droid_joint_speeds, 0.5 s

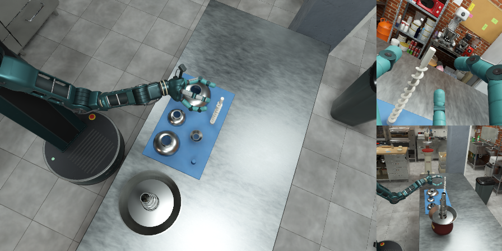R joints -34 31 85 40 -33 55, 663 385 1155, 97 25 0, 25 -97 1, 76, tips 0 -66 153, 29 17 152, -35 20 152. Torso joints 712. Base. Camera 802 -28 2019, -15 31 -94, 82 58 6

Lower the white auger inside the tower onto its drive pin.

[0.05, 0.21, -0.38, 0.31, 0.10, -0.31, 0.48, 0.000, 0.000, 0.000, 0.000, 0.000, 0.000, 0.000, 0.000, 0.000, 0.000, 0.000, 0.000, 0.000]
